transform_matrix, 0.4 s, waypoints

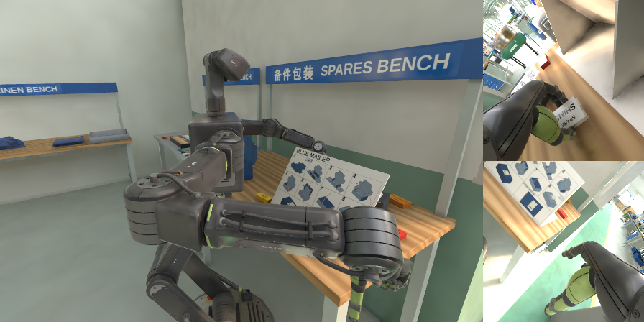R 277 -544 177, 6 5 -100, 76 64 8, 96, tips 15 -11 123, 23 100 126, 7 104 126, -10 40 66, -21 39 60. L 530 111 43, 1 -3 -100, -26 97 -3, 45, tips 15 -16 124, 24 -76 125, 6 -75 126, -10 -41 58, -21 -40 53. Base. Camera 25 -855 543, 9 95 -31, 99 -10 -3
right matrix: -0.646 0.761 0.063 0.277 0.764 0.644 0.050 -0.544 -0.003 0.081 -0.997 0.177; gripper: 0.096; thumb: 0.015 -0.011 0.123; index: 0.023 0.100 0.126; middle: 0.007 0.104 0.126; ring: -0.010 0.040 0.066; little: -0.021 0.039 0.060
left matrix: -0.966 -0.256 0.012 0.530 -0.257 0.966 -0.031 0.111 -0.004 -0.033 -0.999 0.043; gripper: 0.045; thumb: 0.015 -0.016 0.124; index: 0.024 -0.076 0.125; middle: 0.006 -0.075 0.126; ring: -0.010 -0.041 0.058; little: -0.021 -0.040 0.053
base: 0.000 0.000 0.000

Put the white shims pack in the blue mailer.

right matrix: -0.646 0.761 0.064 0.276 0.764 0.644 0.049 -0.544 -0.004 0.080 -0.997 0.177; thumb: 0.015 -0.010 0.124; index: 0.024 0.104 0.125
left matrix: -0.964 -0.266 0.012 0.518 -0.266 0.963 -0.030 0.126 -0.004 -0.032 -0.999 0.135; gripper: 0.031; thumb: 0.017 -0.034 0.121; index: 0.023 -0.068 0.124; middle: 0.006 -0.065 0.123; ring: -0.011 -0.042 0.056; little: -0.021 -0.041 0.052
